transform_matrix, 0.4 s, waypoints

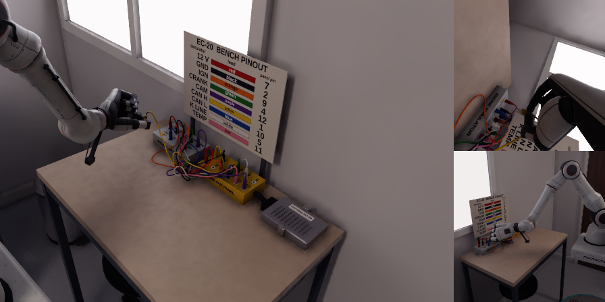R 719 289 152, 90 -28 -35, 29 96 -3, 0, tips 25 54 154, 27 78 157, 10 64 89, -14 62 79, -31 60 72. Base. Camera 57 -570 778, 65 51 -57, 65 -76 6
matrix: -0.340 0.288 0.895 0.719 0.076 0.957 -0.279 0.289 -0.937 -0.027 -0.347 0.152; gripper: 0.000; thumb: 0.025 0.054 0.154; index: 0.027 0.078 0.157; middle: 0.010 0.064 0.089; ring: -0.014 0.062 0.079; little: -0.031 0.060 0.072
base: 0.000 0.000 0.000

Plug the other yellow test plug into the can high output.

matrix: -0.284 0.381 0.880 0.803 0.102 0.925 -0.367 0.309 -0.953 -0.015 -0.301 0.132; thumb: 0.028 0.079 0.140; index: 0.031 0.054 0.141; ring: -0.015 0.062 0.078; little: -0.031 0.060 0.071
